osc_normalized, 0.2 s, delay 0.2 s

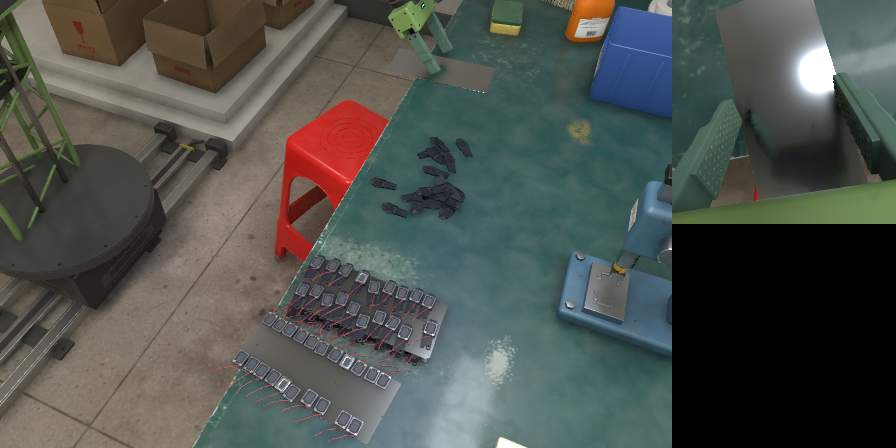R 978 173 26, 61 -10 -79, -17 -99 0, 76. Base. Camera 1021 -875 695, -16 63 -76, 97 25 0

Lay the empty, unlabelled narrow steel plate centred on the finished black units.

[-0.117, 0.012, 0.004, 0.001, 0.001, 0.042, -0.98, 0.000, 0.000, 0.000]
